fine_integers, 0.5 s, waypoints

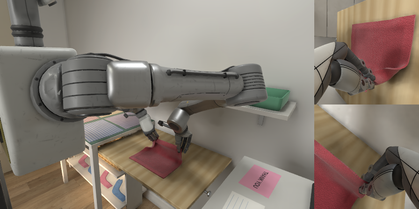R 614 -89 814, -1 7 -100, 98 18 0, 0, tips 18 45 135, 26 56 136, 8 54 137, -11 52 132. L 607 99 813, 59 -1 -81, 44 84 31, 0, tips 18 -45 135, 26 -58 137, 4 -53 135, -11 -51 131. Base. Camera -69 -563 1299, 70 66 -29, 69 -72 2
61423,-8903,81422,-19805,-23682,-661,0,1758,4500,13456,2611,5605,13633,842,5426,13663,-1145,5173,13166,60663,9858,81341,7093,24205,2230,0,1759,-4523,13483,2577,-5766,13669,442,-5317,13476,-1146,-5129,13147,0,0,0

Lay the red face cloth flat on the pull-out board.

65541,-9074,77695,-19850,-23688,-743,12,2337,8533,11188,1856,3056,12443,575,4032,12841,-1145,5252,13158,64824,9987,77611,5098,25151,1521,0,2320,-8607,11127,1903,-3164,12410,576,-4332,12835,-1147,-5124,13148,-8,1,0
